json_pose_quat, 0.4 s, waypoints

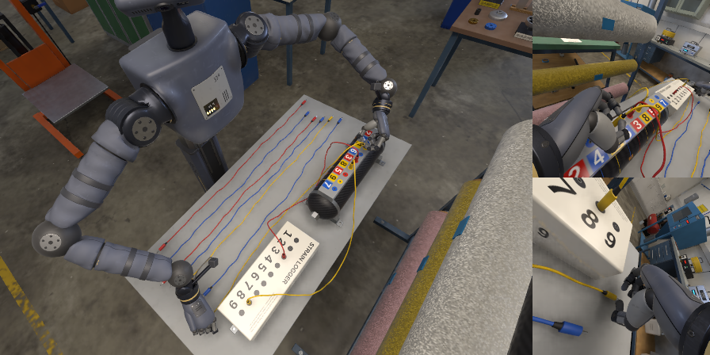R 419 -487 23, -4 -30 -95, 98 -17 1, 10, tips 17 29 106, 18 65 108, 6 43 74, -10 40 66, -22 39 60. L 510 283 194, -29 -72 -63, -93 38 0, 1, tips 18 -35 106, 19 -57 107, 6 -45 63, -10 -43 56, -22 -42 51. Base. Camera 661 -359 978, -38 37 -85, 78 63 -8
{"right": {"position": [0.419, -0.487, 0.023], "rotation": [0.103, 0.758, 0.634, -0.114], "gripper": 0.010, "thumb": [0.017, 0.029, 0.106], "index": [0.018, 0.065, 0.108], "middle": [0.006, 0.043, 0.074], "ring": [-0.010, 0.040, 0.066], "little": [-0.022, 0.039, 0.060]}, "left": {"position": [0.510, 0.283, 0.194], "rotation": [0.357, 0.504, -0.749, 0.241], "gripper": 0.001, "thumb": [0.018, -0.035, 0.106], "index": [0.019, -0.057, 0.107], "middle": [0.006, -0.045, 0.063], "ring": [-0.010, -0.043, 0.056], "little": [-0.022, -0.042, 0.051]}, "base": [0.000, 0.000, 0.000]}

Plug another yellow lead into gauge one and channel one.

{"right": {"position": [0.416, -0.475, 0.000], "rotation": [0.109, 0.747, 0.646, -0.112], "gripper": 0.011}, "left": {"position": [0.509, 0.283, 0.194], "gripper": 0.000, "thumb": [0.018, -0.040, 0.104], "index": [0.020, -0.051, 0.103], "ring": [-0.010, -0.044, 0.055], "little": [-0.021, -0.041, 0.051]}}
